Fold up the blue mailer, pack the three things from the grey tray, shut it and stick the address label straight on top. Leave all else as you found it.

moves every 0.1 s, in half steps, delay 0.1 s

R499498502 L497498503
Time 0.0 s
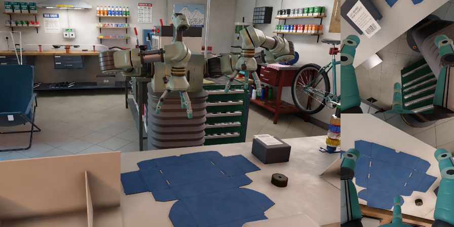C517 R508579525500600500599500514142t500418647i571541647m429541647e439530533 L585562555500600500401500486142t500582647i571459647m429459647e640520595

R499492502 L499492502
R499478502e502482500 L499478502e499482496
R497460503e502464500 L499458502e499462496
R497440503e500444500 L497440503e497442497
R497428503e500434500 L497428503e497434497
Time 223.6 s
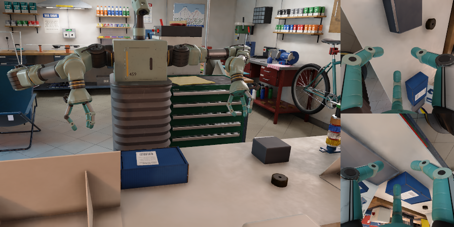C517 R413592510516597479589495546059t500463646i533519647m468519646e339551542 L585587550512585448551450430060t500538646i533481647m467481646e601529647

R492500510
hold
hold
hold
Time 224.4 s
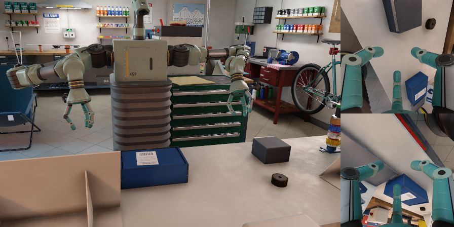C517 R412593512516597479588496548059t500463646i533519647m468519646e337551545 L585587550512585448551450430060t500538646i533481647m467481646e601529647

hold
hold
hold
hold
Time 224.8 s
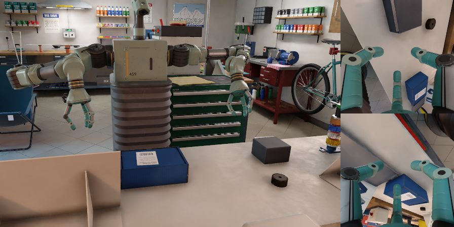C517 R412593512515597479588496548059t500463646i533519647m468519646e337550545 L585587550512585448551450430060t500538646i533481647m467481646e601529647

done
